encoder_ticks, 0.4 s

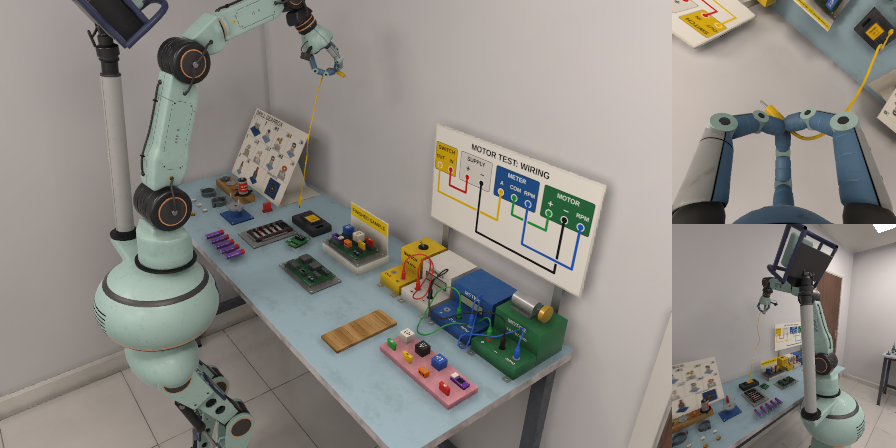R joints -7 6 64 -14 73 -86, 556 8 587, 52 -15 -84, 0 98 -18, 2, tips 0 -7 130, 9 3 133, -9 4 133. Torso joints 299. Base. Camera -390 -1388 998, 49 73 -48, 83 -56 -2
1970,2120,2780,1893,2880,1075,2,0,-7,130,9,3,133,-9,4,133,299,0,0,2048

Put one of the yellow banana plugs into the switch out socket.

2098,2013,2873,2009,2974,1006,0,0,-4,129,-1,-1,126,1,0,126,299,0,0,2048
